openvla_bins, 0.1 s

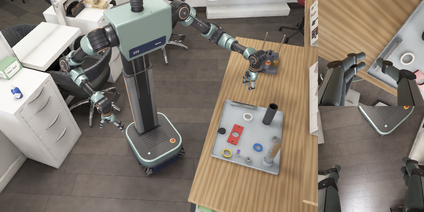R -304 141 1622, 7 64 76, 98 9 -16, 126, tips 0 -75 146, 12 74 147, -12 74 147. L 563 -123 1575, 6 62 78, 18 76 -62, 22, tips 0 20 145, 12 -19 147, -12 -19 146. Base. Camera 2129, -6 -64 -77

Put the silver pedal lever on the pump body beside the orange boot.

129 128 128 128 128 128 255 128 128 128 128 128 128 128 128 128 129 129 128 128 128 128 45 128 128 128 128 128 128 128 128 128 128 128 128
